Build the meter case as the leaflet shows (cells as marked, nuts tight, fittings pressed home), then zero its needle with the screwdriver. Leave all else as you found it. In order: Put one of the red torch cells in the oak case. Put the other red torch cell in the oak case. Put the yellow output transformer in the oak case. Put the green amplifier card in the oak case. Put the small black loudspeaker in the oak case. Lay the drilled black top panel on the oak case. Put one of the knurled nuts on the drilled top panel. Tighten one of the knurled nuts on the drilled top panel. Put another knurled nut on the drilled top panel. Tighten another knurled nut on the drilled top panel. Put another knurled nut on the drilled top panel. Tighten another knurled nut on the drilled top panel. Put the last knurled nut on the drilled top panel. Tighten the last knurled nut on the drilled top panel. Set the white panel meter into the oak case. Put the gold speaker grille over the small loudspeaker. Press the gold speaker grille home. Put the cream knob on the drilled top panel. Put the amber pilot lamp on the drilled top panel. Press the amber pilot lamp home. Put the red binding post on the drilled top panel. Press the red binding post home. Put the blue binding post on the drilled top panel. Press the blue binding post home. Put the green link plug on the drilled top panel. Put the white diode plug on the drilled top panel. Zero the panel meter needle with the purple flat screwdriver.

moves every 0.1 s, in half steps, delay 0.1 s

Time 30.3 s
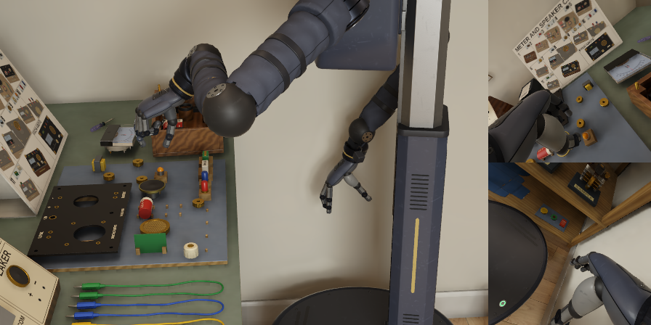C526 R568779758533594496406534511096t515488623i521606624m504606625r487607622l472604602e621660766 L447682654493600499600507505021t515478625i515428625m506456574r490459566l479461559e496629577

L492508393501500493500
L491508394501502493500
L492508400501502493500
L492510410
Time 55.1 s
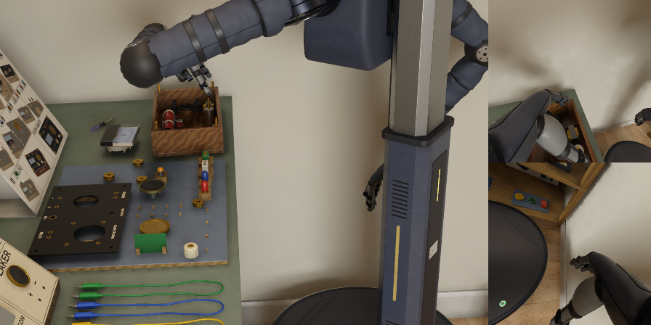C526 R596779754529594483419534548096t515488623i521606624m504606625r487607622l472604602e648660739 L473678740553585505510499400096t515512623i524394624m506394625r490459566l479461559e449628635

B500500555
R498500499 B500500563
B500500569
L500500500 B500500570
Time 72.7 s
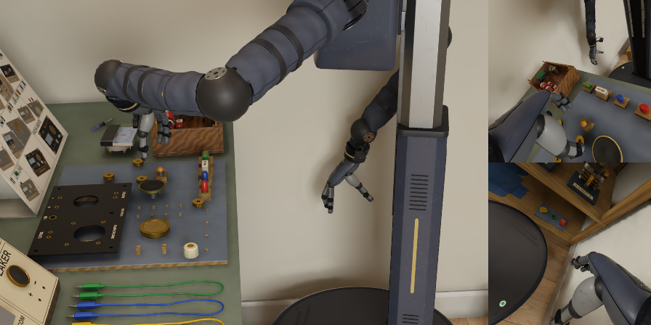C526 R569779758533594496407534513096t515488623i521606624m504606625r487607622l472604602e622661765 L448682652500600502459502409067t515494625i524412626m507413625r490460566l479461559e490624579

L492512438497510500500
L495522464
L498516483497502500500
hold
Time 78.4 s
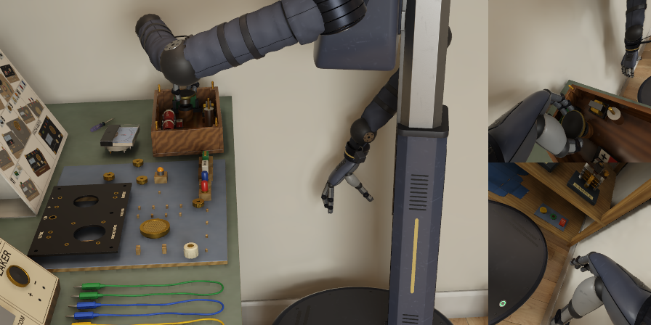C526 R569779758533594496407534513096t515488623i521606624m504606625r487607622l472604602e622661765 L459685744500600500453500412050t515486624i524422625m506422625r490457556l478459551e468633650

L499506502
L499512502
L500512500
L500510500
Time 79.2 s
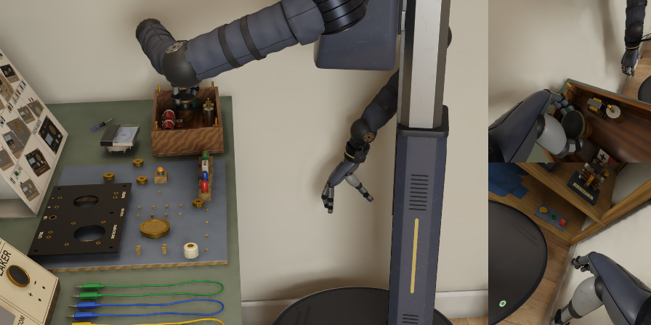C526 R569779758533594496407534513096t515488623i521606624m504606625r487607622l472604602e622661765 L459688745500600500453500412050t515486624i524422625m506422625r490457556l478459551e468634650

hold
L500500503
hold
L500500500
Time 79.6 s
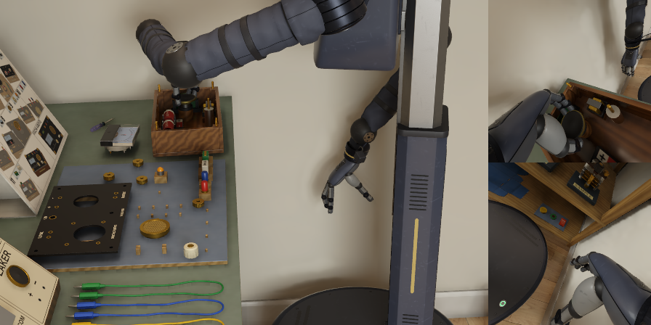C526 R569779758533594496407534513096t515488623i521606624m504606625r487607622l472604602e622661765 L459688745500600500453500412050t515487624i524422625m506422625r490457556l478459551e468634650

hold
hold
L501502498
L501504498i498512498m501512497
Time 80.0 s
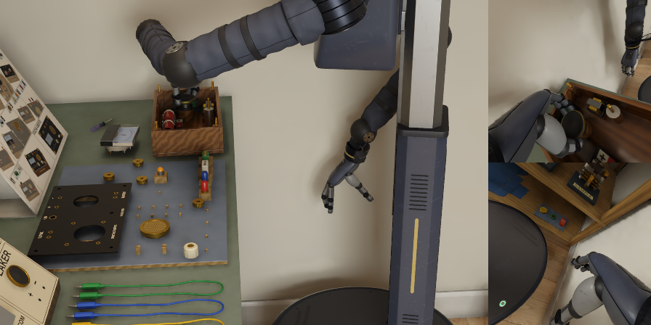C526 R569779758533594496407534513096t515488623i521606624m504606625r487607622l472604602e622661765 L459688745500600500453500412050t515486624i524422625m506422625r490457556l478459551e468635650

hold
hold
L500500500
hold
Lt501483497i499509499m500509498
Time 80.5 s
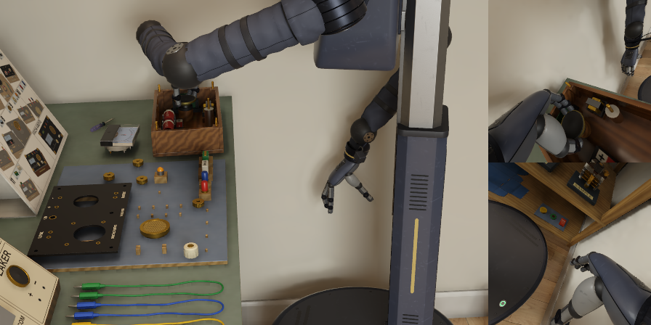C526 R569779758533594496407534513096t515488623i521606624m504606625r487607622l472604602e622661765 L459689745500600500453500412050t515487624i524422625m507422625r490457556l478459551e469635650

Lt500494500i500503500m500503500
Lt500501500i500499500m500499500
Lt500502500i500498500m500498500
Lt500502500i500496500m500497500
Lt500503500i500496500m500496500
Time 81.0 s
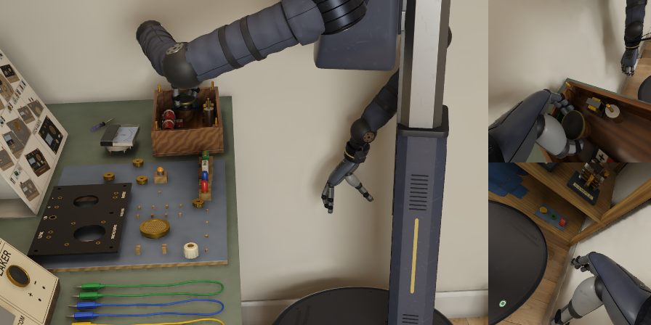C526 R569779758533594496407534513096t515488623i521606624m504606625r487607622l472604602e622661765 L459689745500600500453500412055t514489624i524420625m507420625r490457556l478459551e469635650

Lt500504500i500495500m500495500r500502504l500500503
Lt501502500l500501503
Lr500502507l501502506
Lm499499500r500500504l500501504
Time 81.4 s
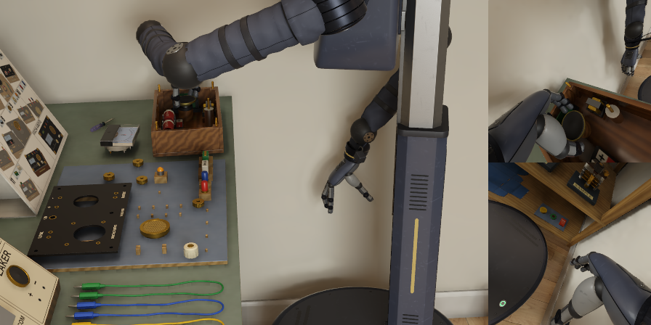C526 R569779758533594496407534513096t515488623i521606624m504606625r487607622l472604602e622661765 L459689745500600500453500412063t515492625i524415625m507415625r490459560l478460554e469635650

Lr500500504l500500503
Lr500500502l500500502
L500498500r500500502
L500486500r500500502
L500472500l501500501
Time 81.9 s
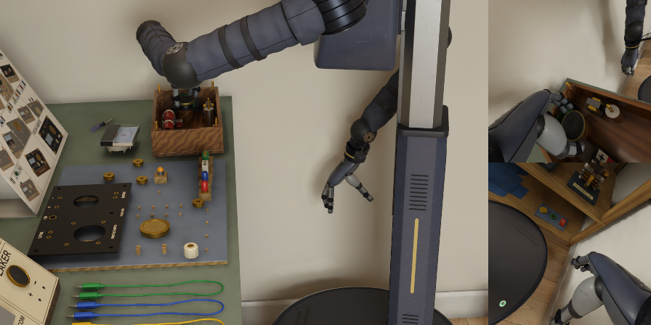C526 R569779758533594496407534513096t515488623i521606624m504606625r487607622l472604602e622661765 L459688745500600500453500412063t515492624i524415625m506414625r490459564l478460558e468634650

L500466500r500501501
L500466500l500500501
L500480500
L500492500
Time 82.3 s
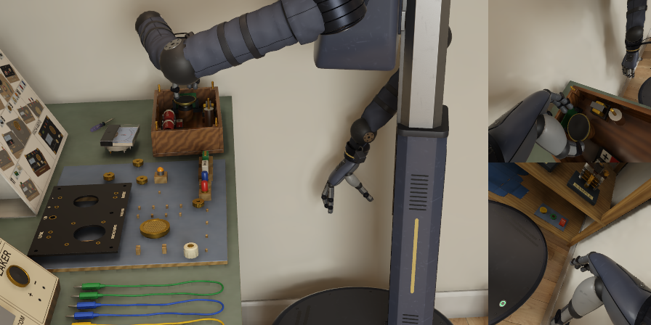C526 R569779758533594496407534513096t515488623i521606624m504606625r487607622l472604602e622661765 L459681745500600500453500412063t515492624i524415625m506414625r490460566l479460559e467632649

hold
L500500500
L500496497t500504500i500495500m500495500
L495474486500498500500t500513500i500487500m500487500
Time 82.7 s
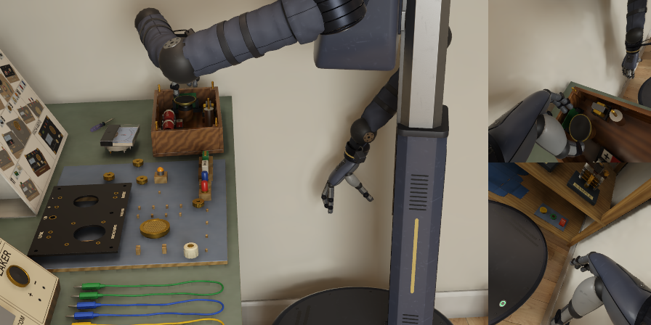C526 R569779758533594496407534513096t515488623i521606624m504606625r487607622l472604602e622661765 L459681745500600500453500412063t515492624i524414625m506414625r490460566l478461559e467632649

L491454470500496500500t500513500i500487500m500487500e487474465
L481466440501490498500e488480435
L472490412501486498500
L466502397500484500500
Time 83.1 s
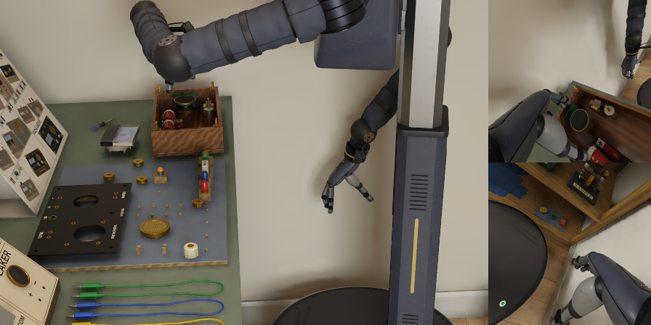C526 R569779758533594496407534513096t515488623i521606624m504606625r487607622l472604602e622660765 L456675735500600500458501409090t515506625i524401625m506401625r490460566l478460559e465628642

L466504397498484499500
L468508399498484499500
L468508399500486500500
L468506399500486500500e524492414
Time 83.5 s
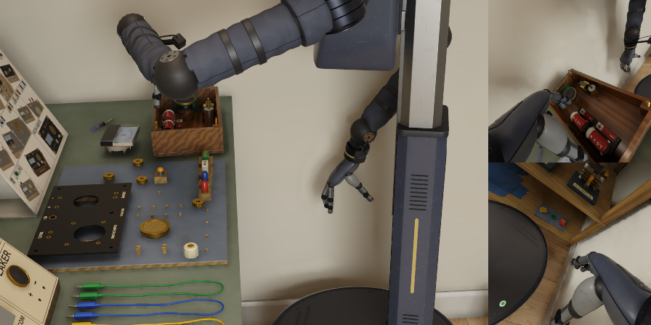C526 R569779758533594496407534513096t515488623i521606624m504606625r487607622l472604602e622661765 L449676713500600501469501405090t515506624i524401625m506401625r490460566l478461559e467629621

L468506399498484499500e526486418
L468506399498484499500
L468508399500484500500
L468508399500484500500
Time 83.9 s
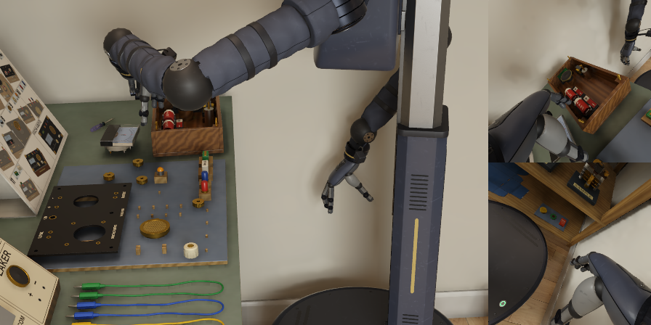C526 R569779758533594496407534513096t515488623i521606624m504606625r487607622l472604602e622661765 L442677691500600501480501402090t515506624i524401625m506401625r490460566l478460559e473627602

L468506399498484499500
L468506399498486499500
L466506400499486502500e535482449
L466508400500484500500e534480453
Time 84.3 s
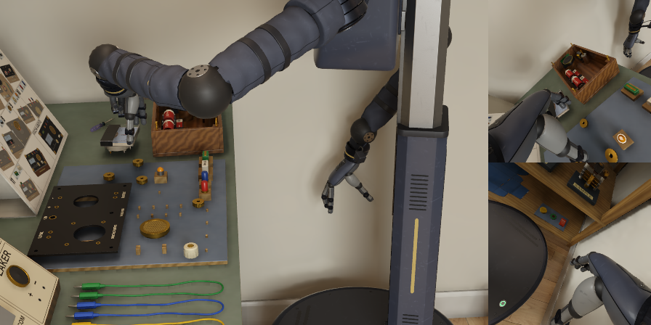C526 R569779758533594496407534513096t515488623i521606624m504606625r487607622l472604602e622661765 L435678669500600500491500400090t515506624i524401625m506401625r490460566l478461559e482626589

L468506399500484500500
L468508399498484499500
L468506399498484499500
L468508399500484500500
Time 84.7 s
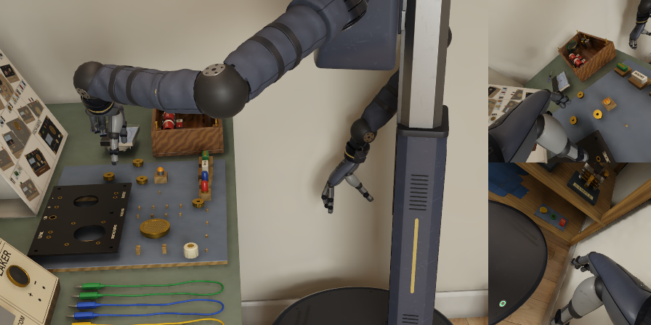C526 R569779758533594496407534513096t515488623i521606624m504606625r487607622l472604602e622660765 L428680647501600500504500400090t515506624i524401625m506401625r490460566l478461559e489623580

L466506400499484502500
L468506399499484502500
L468508401500486500500
L472516409500486500500e505494494
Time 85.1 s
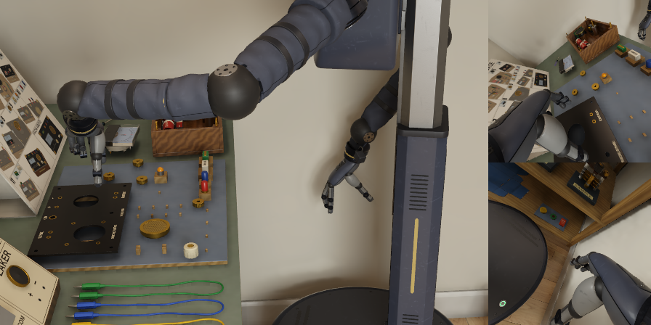C526 R569779758533594496407533513096t515488623i521606624m504606625r487607622l472604602e622660765 L421681625500600501515501401090t515506624i524401625m506401625r490460566l478460559e494621575

L477524426498488499500
L483532454497492500500
L492534481
L499524494
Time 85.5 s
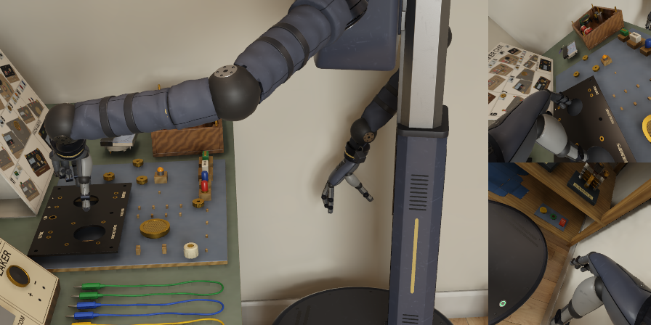C526 R569779758533594496407534513096t515488623i521606624m504606625r487607622l472604602e622661765 L417687612500600500522500403090t515506624i524401625m506401625r490460566l478461559e494622575

hold
hold
hold
L499516502
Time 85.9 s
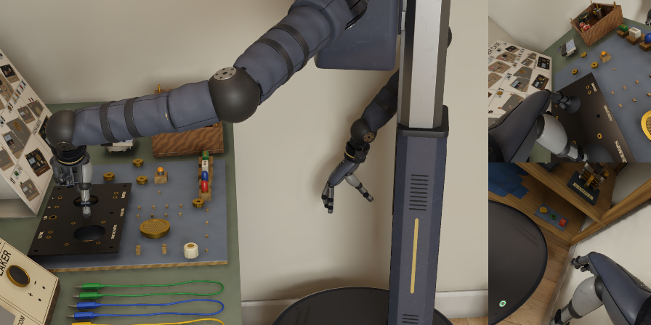C526 R569779758533594496407534513096t515488623i521606624m504606625r487607622l472604602e622661765 L417689611500600500522500403090t515506624i524401625m506401625r490460566l478461559e494623576

L498532503
L498534503
L499530502
L499526502
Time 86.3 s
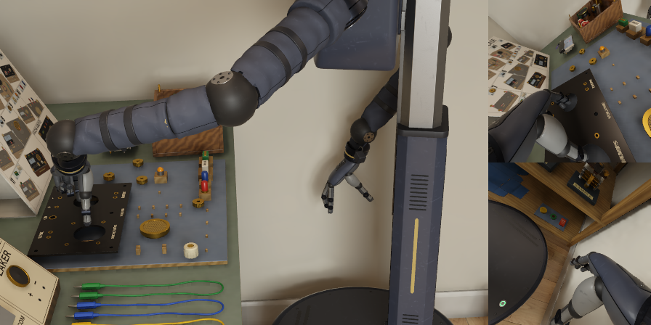C526 R569779758533594496407534513096t515488623i521606624m504606625r487607622l472604602e622661765 L416695612500600500522500403090t515506624i524401625m506401625r490460566l478461559e493625577

L502522501
L500514500
L500504500
hold
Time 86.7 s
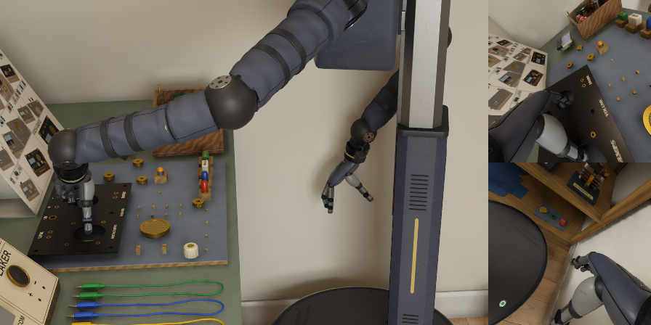C526 R569779758533594496407534513096t515488623i521606624m504606625r487607622l472604602e622661765 L416699612500600500522500403090t515506624i524401625m506401625r490460566l478461559e492627579

hold
Lt500496500i500504500m500504500
Lt500488500i500512500m500512500
hold
Lt500490500i500511500m500511500
Lt500495501i500500501m500503500
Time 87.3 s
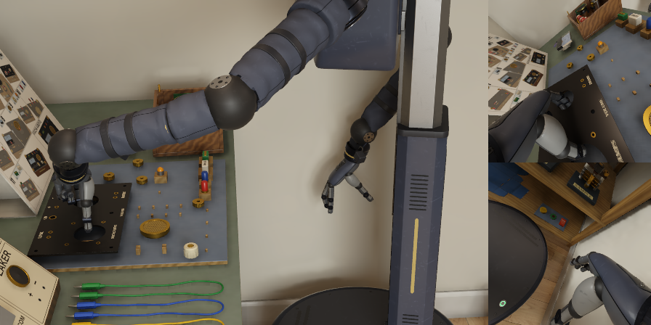C526 R569779758533594496407534513096t515488623i521606624m504606625r487607622l472604602e622661765 L416699612500600500522500403075t515499624i524410625m506408626r490460566l478461559e492627579

Lt501480501i499505501m500508499r500499498l501500498
Lt501465498i499512500m500514498r500500497
Lt502462496i499516499m500517497l501499497
L500496503i499517499m499519497r500500497
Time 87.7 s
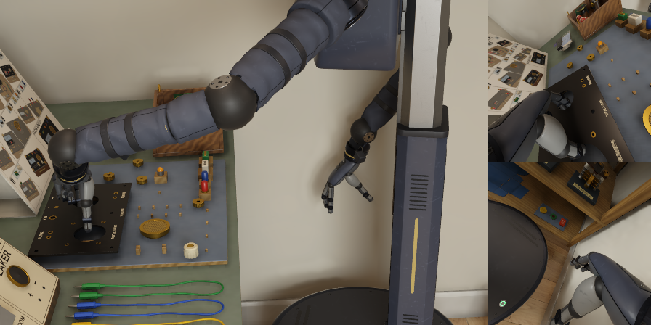C526 R569779758533594496407534513096t515488623i521606624m504606625r487607622l472604602e622661765 L416699612500600500522500403072t515496625i523411626m507408625r490460564l479460557e492627579

L501470506r500500497l500500498
L504440511l500500498
L514428534t501464495i500516499r500500497l500500498
L526436561502498501500e516468477
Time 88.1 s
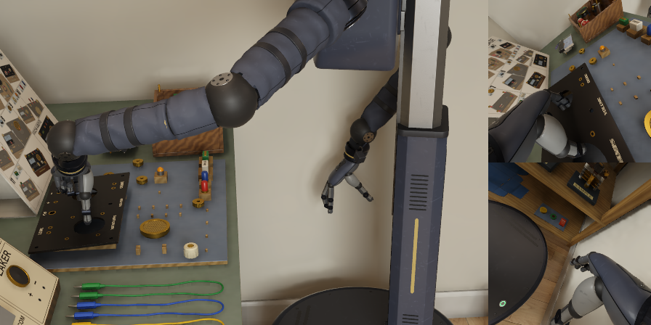C526 R569779758533594496407534513096t515488623i521606624m504606625r487607622l472604602e622661765 L417691614500600499522499403071t516496625i522411626m507409625r490460561l479460555e494623575

L533456584r500499497l500499498e514476483
L539476596e506488492
L541488603500500500500
L541490600r500499498l500499498
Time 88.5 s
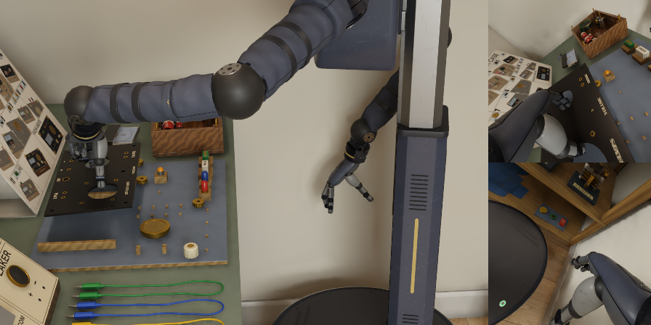C526 R569779758533594496407534513096t515488623i521606624m504606625r487607622l472604602e622660765 L424683632500600500523500403071t516496625i522411625m507409625r490459558l478459553e496620573

L542488602500500503500
L542488602500498503500
L541488603i501516500r499498499
L540488602e468504528
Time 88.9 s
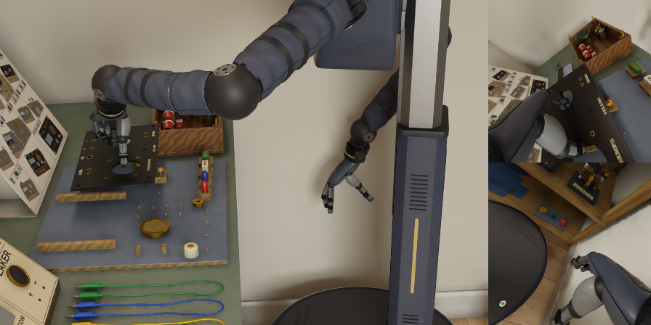C526 R569779758533594496407534513096t515488623i521606624m504606625r487607622l472604602e622660765 L432681651498600499524500403071t516496625i522411625m507409625r490458556l478458551e494621575

L540488602e466510534
L540488602e464514540
L542488602502498501500
L541488600
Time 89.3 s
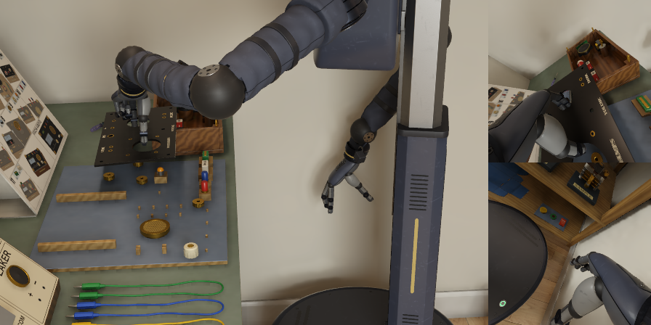C526 R569779758533594496407534513096t515488623i521606624m504606625r487607622l472604602e622660765 L441679673498600499524500403071t516496625i523411626m507409625r490457556l478458551e486624583

L541488600
L541490600499500502500
L542488602
L542488602
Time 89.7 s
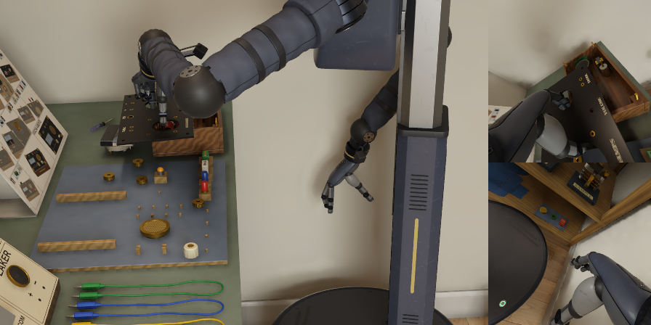C526 R569779758533594496407534513096t515488623i521606624m504606625r487607622l472604602e622660765 L449677695498600499525500403071t516496625i523411626m507409625r490457556l478458551e478628596

L540488602502498501500e465514587
L539490599e470512591
L538498591e478512587
L533508579500500503500t500465495m498519497
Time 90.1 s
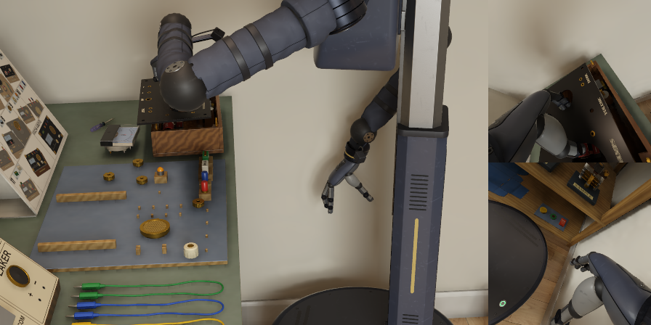C526 R569779758533594496407534513096t515488623i521606624m504606625r487607622l472604602e622661765 L458675717497600499526500403071t516496625i523411626m507409625r490457556l478458551e470632614

L520522549
L511532521
L502522504
hold
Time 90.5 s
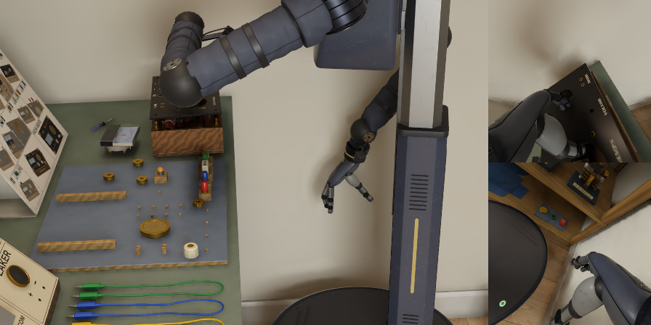C526 R569779758533594496407534513096t515488623i521606624m504606625r487607622l472604602e622661765 L463680729496600499526500403071t515496625i523411626m507409625r490457556l478458551e469636626

L500498500
hold
hold
L503502500498500503500
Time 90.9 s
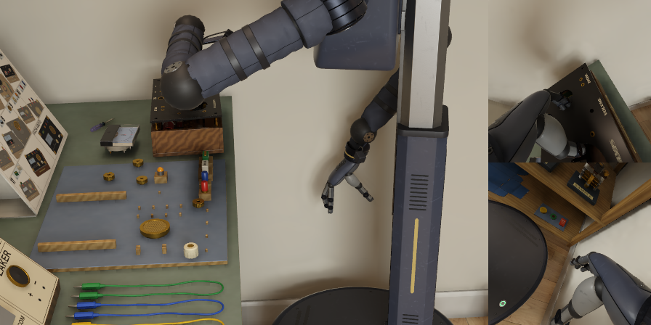C526 R569779758533594496407534513096t515488623i521606624m504606625r487607622l472604602e622661765 L463681729496600499526500403071t515496625i523411626m507409625r490457556l478458551e469636626

L503506500496500505500
L502506501496500505500
L502504501
L500506500
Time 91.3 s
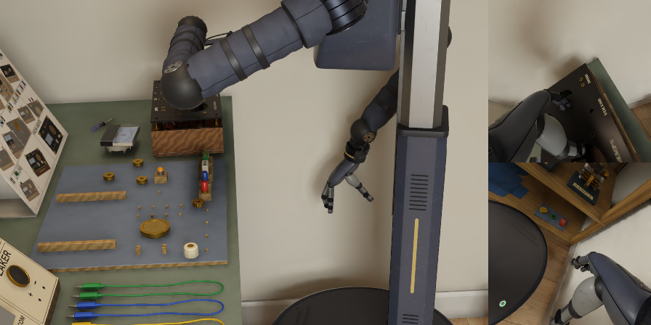C526 R569779758533594496407534513096t515488623i521606624m504606625r487607622l472604602e622661765 L463682729493600497526499403071t515496625i523411626m507409625r490457556l478458551e469637627

L501506498
L501506498
hold
hold
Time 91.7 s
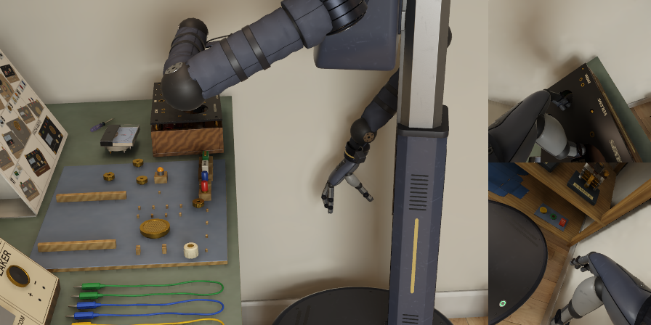C526 R569779758533594496407534513096t515488623i521606624m504606625r487607622l472604602e622661765 L463684729493600497526499403071t515496625i523411626m507409625r490457556l478458551e470637627

hold
L500504500
L500510500
L500514500
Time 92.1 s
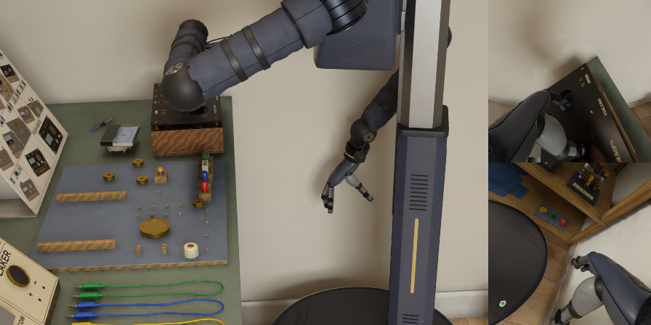C526 R569779758533594496407534513096t515488623i521606624m504606625r487607622l472604602e622661765 L463685729493600497526499403071t515496625i523411626m507409625r490457556l478458551e470638627

L500512500
L501506498t502464496i502516500
L501504498
L500504500500500500500
